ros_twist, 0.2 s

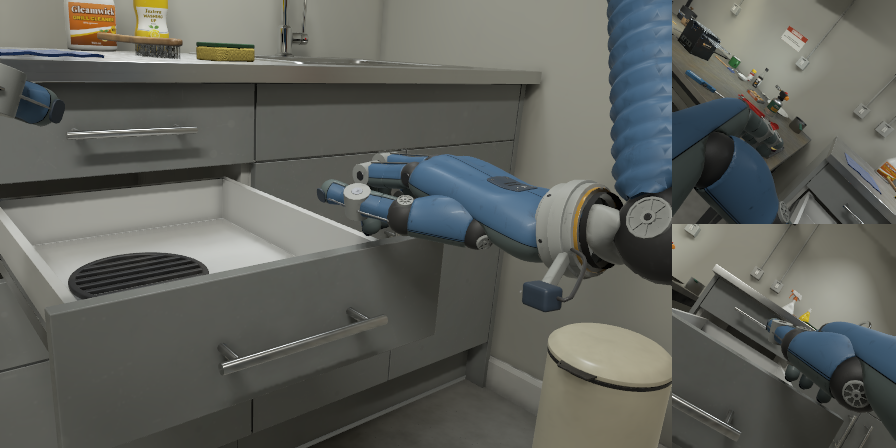R 601 -210 75, 65 0 -76, 76 1 65, 0, tips 106 152 127, 42 125 166, 9 135 177, -23 121 167. L 621 244 285, 75 -60 -29, -64 -76 -8, 154, tips 26 17 196, 37 -167 199, 7 -168 200, -22 -169 194. Camera 111 263 324, 75 -59 -28, -61 -79 5

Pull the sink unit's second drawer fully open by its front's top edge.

right_twist: {linear: {x: 0.020, y: -0.049, z: 0.178}, angular: {x: 0.00, y: 0.00, z: 0.00}}
right_gripper: {position: 0.000}
right_thumb: {thumb_x: 0.000, thumb_y: 0.000, thumb_z: 0.000}
right_index: {index_x: -0.005, index_y: 0.019, index_z: 0.006}
right_middle: {middle_x: 0.000, middle_y: 0.000, middle_z: 0.000}
right_ring: {ring_x: 0.003, ring_y: 0.014, ring_z: 0.006}
left_twist: {linear: {x: 0.001, y: 0.002, z: 0.000}, angular: {x: 0.00, y: 0.00, z: 0.00}}
left_gripper: {position: 0.154}
left_thumb: {thumb_x: 0.000, thumb_y: 0.000, thumb_z: 0.000}
left_index: {index_x: 0.000, index_y: 0.000, index_z: 0.000}
left_middle: {middle_x: 0.000, middle_y: 0.000, middle_z: 0.000}
left_ring: {ring_x: 0.000, ring_y: 0.000, ring_z: 0.000}
